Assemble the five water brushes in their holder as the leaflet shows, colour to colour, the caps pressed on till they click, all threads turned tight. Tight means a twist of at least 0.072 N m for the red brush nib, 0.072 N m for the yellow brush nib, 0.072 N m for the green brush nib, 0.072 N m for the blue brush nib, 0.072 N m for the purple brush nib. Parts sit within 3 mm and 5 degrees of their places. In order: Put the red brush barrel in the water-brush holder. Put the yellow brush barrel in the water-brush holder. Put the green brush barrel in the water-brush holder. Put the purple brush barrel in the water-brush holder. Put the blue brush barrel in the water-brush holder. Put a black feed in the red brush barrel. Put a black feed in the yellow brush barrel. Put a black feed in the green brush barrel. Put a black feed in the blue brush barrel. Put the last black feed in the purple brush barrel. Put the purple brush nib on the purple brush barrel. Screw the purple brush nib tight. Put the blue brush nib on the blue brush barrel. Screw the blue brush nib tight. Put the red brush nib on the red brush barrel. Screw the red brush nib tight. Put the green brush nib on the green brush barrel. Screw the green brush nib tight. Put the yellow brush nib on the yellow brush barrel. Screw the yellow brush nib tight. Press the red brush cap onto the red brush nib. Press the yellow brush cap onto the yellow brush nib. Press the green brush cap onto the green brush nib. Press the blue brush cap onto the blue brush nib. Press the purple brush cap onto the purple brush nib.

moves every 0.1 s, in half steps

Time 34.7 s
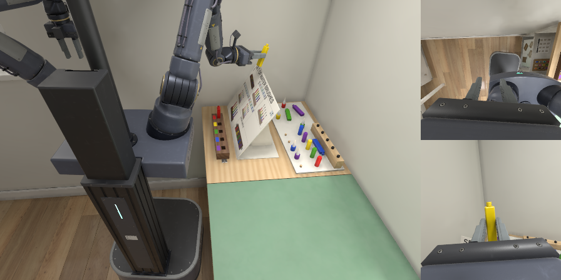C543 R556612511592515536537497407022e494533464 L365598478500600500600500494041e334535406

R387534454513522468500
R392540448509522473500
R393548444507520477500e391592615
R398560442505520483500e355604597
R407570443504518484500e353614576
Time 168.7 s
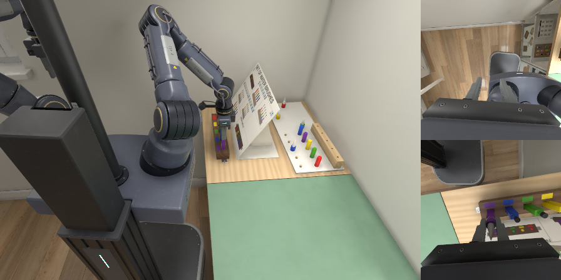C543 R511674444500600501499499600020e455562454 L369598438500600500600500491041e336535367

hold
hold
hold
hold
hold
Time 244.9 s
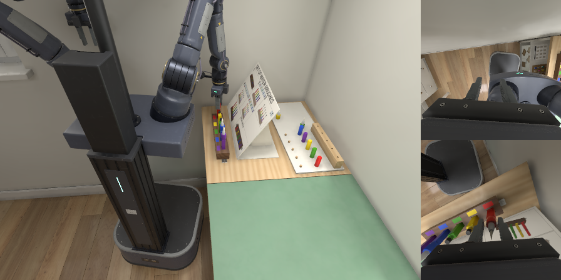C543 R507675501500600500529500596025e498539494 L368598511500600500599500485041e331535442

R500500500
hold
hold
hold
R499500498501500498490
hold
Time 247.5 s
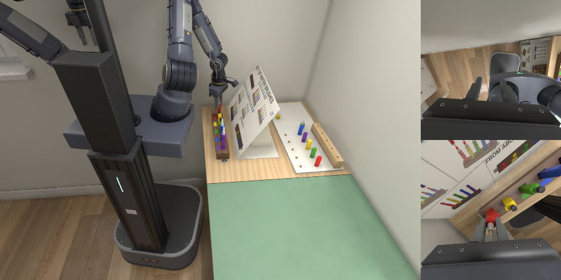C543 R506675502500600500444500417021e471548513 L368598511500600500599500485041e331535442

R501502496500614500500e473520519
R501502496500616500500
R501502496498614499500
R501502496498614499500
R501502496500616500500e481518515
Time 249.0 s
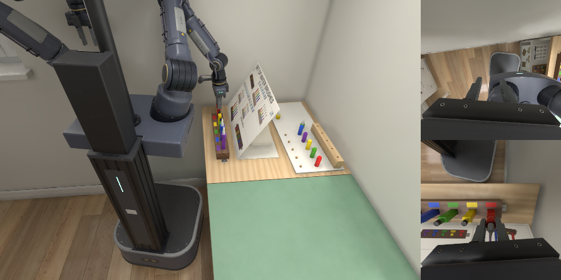C543 R507675502501600500485500599021e460557520 L368598511500600500599500485041e331535442

hold
hold
R501500498499502502513
hold
R501500498500502500500
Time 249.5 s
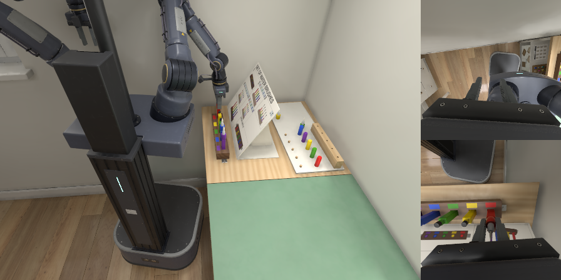C543 R507675502500600500487500599020e460557520 L368598511500600500599500485041e331535442

hold
hold
hold
R501496498
R501480498
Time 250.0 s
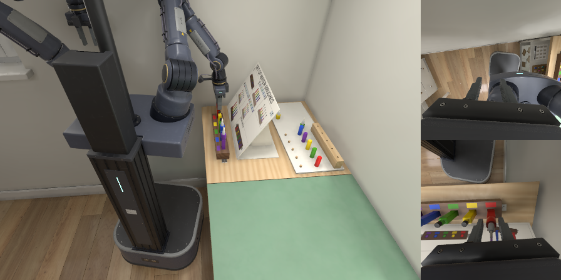C543 R507675501500600500488500599033e460557520 L368598511500600500599500485041e331535442

R499462498e473476477
R499448498e465470471
R501444498e464470466
R502444499500498500500
R507442498500494500504
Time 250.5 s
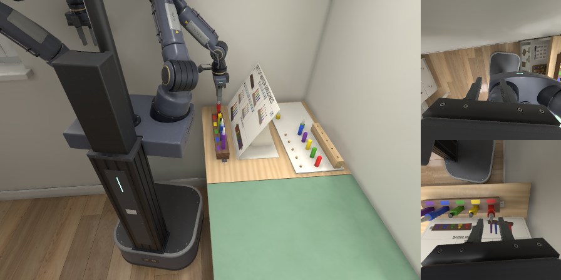C543 R507661501500600500487500599033e452549512 L368598511500600500599500485041e331535443

R525430495499474502500
R549420492499452504500
R568414489499434504500
R579416487496424505500
R589422483496422505500
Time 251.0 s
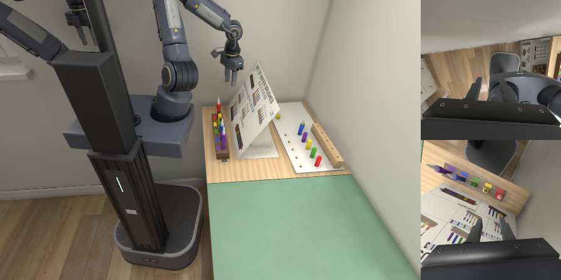C543 R522639499497600498439500580037e457538501 L368598511500600500599500485041e331535443

R598430482494420506500
R603442477492420506500
R608454476490422505500
R617464473486422504500
R626476471484422504500
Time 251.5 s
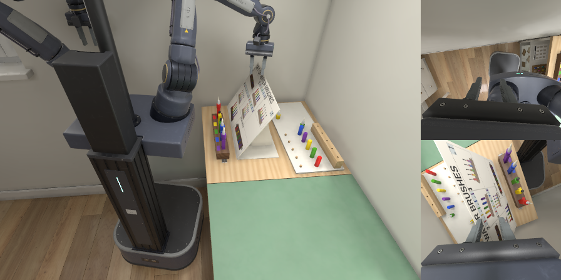C543 R551626493497599485402500519037e481533494 L368598511500600500599500485041e331535442

R628492470485422502500
R628506472488422498500
R620526478492422498500
R608542483499422498500
R600558489504418501500
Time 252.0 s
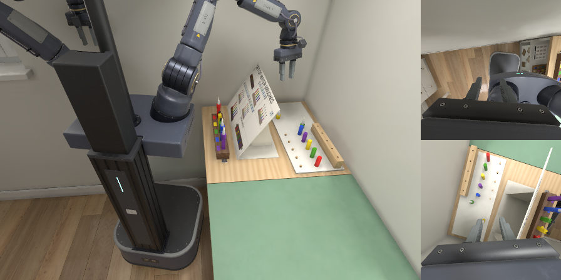C543 R583632488511598481414499449037e504540493 L368598511500600500599500485041e331535442

R592572493508418502500
R580584497508420507500
R571594499510420509500
R565602501510422514500
R558608501509424517500
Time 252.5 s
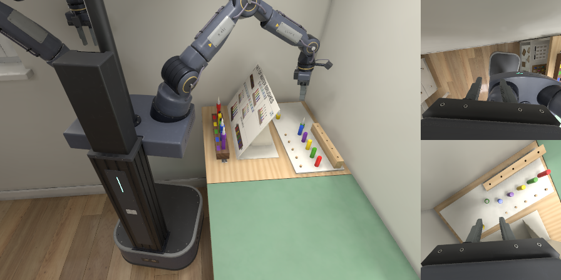C543 R604655487509599496469499405037e528555486 L368598511500600500599500485041e331535442

R549616503505430518500
R541614502504440516500
R525594501503458509500
R511570499503476505500
R501536502
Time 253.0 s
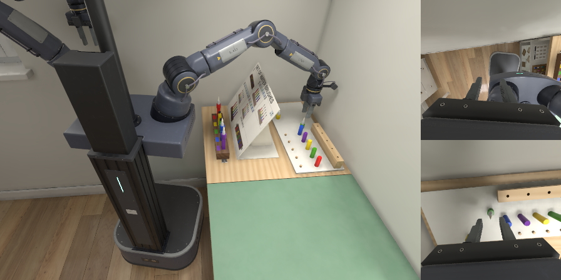C543 R612679487499600500510500400037e545580481 L368598511500600500599500485041e331535442

R498512501
hold
R498498499
R498500499
R496514499
R494530498
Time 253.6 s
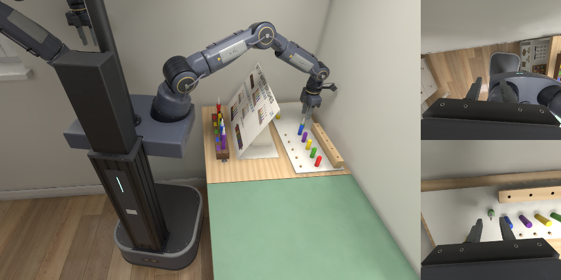C543 R612681487500600500509500400037e545582481 L368598511500600500599500485041e331535442

R494540498
R496540499
R496540499501500498500
R496542499
R498536499
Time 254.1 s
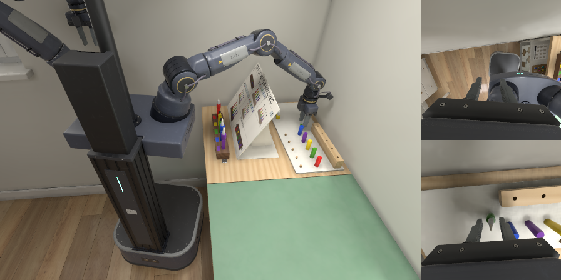C543 R611693487500600500509500400037e547589482 L368598511500600500599500485041e331535442

R498530499500500500478
R498518499
hold
R498498499
hold
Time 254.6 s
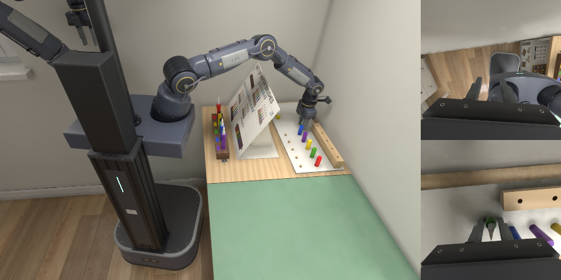C543 R611697487500600500509500400025e548593482 L368598511500600500599500485041e331535442

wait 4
R498498499500500500490
R498496499
R499480498
R499456498e491470508
R501428496
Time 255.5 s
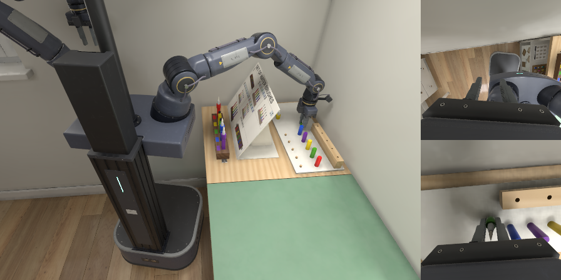C543 R611693487500600500509500400021e547590482 L369598511500600500599500485041e331535442

R502408494
R499398496
R498392501
R495408503
R493436502
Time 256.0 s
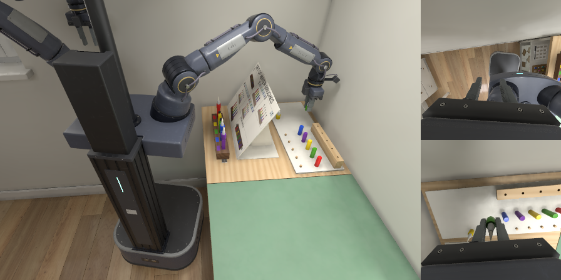C543 R612670487500600500509500400021e542574482 L368598511500600500599500485041e331535443

R496468501
hold
R498498499
hold
B499500500
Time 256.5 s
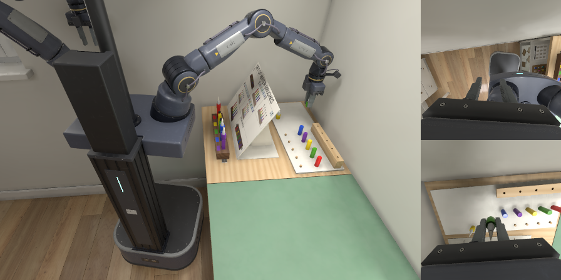C543 R611664487500600500509500400021e541571481 L368598511500600500599500485041e331535443

B492498500
B478495500
B463492500
B452490500
B445489500
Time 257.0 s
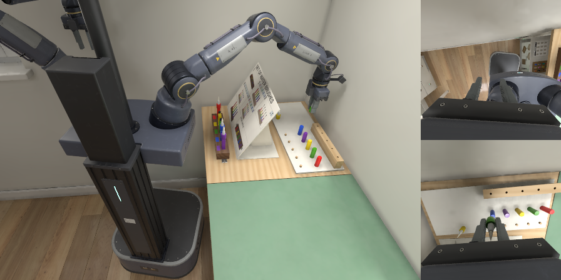C543 R612664473500600500509500400021e542571467 L369598497500600500599500485041e332535428

B443489500
B449490500
B457491500
B471494500
B486497499
